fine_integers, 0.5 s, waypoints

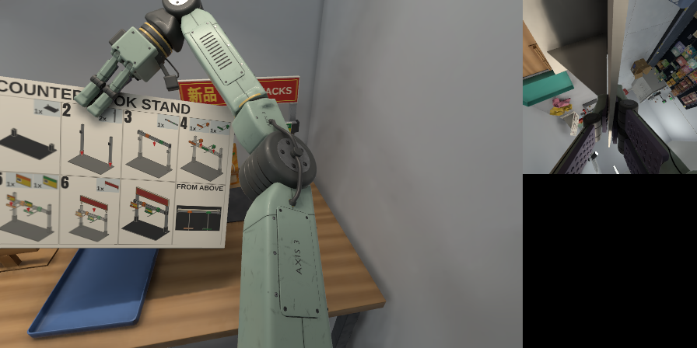R 635 383 1216, -58 58 -57, -82 -36 45, 3. Base. Head 9 33. Camera 244 14 1350, 83 12 -55, 15 -99 0
63510,38339,121563,-20891,17205,13999,252,0,0,0,1495,5806

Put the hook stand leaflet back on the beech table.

66582,21190,114162,-21657,18443,12746,0,1,17,1,1523,5802
